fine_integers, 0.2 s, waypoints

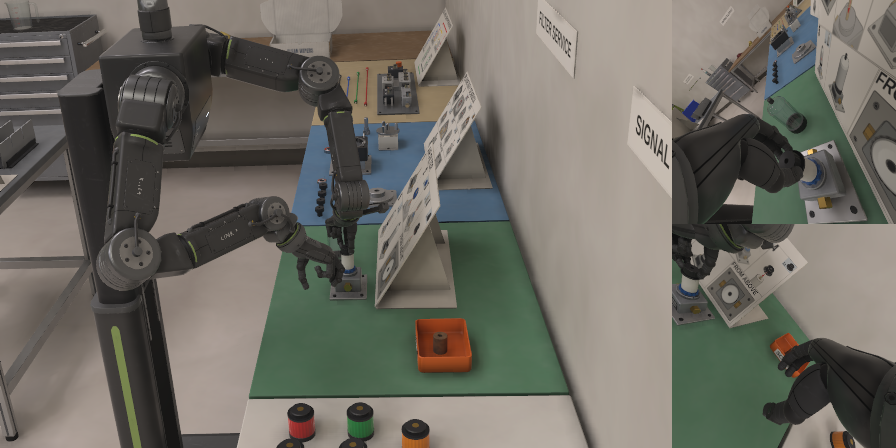R 370 -206 181, 0 0 -100, 96 26 0, 44, tips 13 11 104, 20 68 105, 5 68 105, -9 34 56, -18 33 50. L 420 83 114, 0 0 -100, 32 -95 0, 19, tips 17 -23 104, 19 -56 105, 4 -54 105, -9 -36 47, -18 -35 43. Base. Camera 482 -1682 1002, -4 90 -42, 100 3 -5
36961,-20615,18085,19058,24935,43,4415,1260,1090,10426,2043,6756,10493,505,6774,10512,-855,3377,5555,-1776,3333,4981,41960,8323,11449,30989,5054,-79,1942,1684,-2305,10419,1905,-5586,10528,403,-5427,10456,-863,-3619,4717,-1805,-3504,4310,0,0,0

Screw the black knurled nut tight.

36977,-20589,18099,19056,24932,36,4392,1267,1035,10428,2041,6770,10494,502,6777,10508,-857,3376,5552,-1841,3337,4916,41963,8358,11410,31301,-2575,34,383,1216,-3994,9919,1900,-4650,10254,515,-4984,10271,-875,-3646,4699,-1756,-3466,4314,23,-1,-2
